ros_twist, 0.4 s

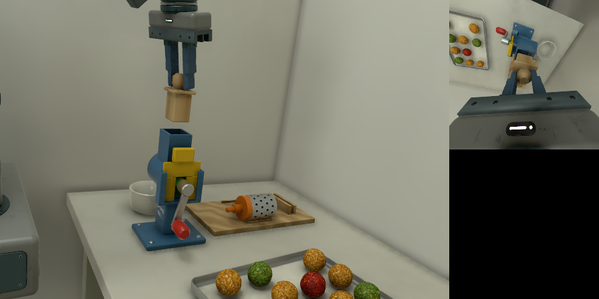R 422 21 305, 17 6 -98, -34 94 0, 29. Camera 95 -673 374, 52 82 -24, 86 -50 12

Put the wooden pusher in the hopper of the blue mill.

twist: {linear: {x: 0.000, y: 0.001, z: -0.021}, angular: {x: 0.02, y: 0.00, z: 0.00}}
gripper: {position: 0.000}
